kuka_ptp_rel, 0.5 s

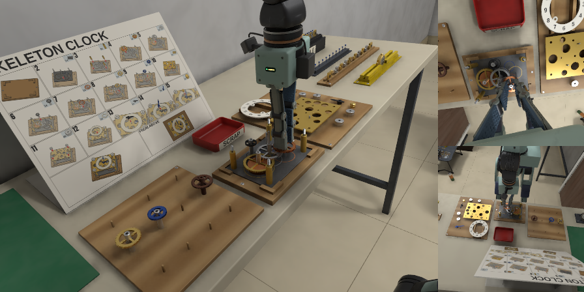R joints 4 26 1 123 -2 31 -9, 426 -28 56, 0 -1 -100, 12 -99 1, 17. Torso joints 343. Base. Camera 130 451 396, 60 -60 -53, -75 -65 -11

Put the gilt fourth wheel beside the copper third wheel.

PTP_REL {A1 -3.13, A2 -7.13, A3 0.75, A4 -2.61, A5 0.08, A6 9.70, A7 3.65}
GRIP(19.9)
